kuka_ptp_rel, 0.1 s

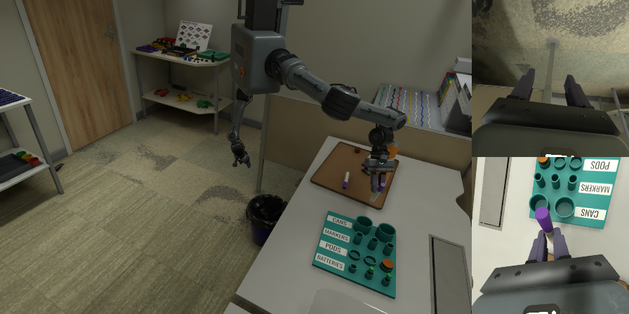R joints 18 90 -37 101 -84 -28 39, 297 -652 882, -11 -45 -89, -91 41 -9, 17. L joints 8 19 -125 58 34 -62 131, 69 224 441, 42 28 -87, -56 83 0, 60. Torso joints 404. Base. Camera -517 -1295 1581, 27 79 -56, 96 -29 4

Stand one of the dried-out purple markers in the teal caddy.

R: PTP_REL {A1 -0.12, A2 0.04, A3 -0.09, A4 -0.93, A5 0.14, A6 -0.62, A7 -1.00}
R: GRIP(10.5)
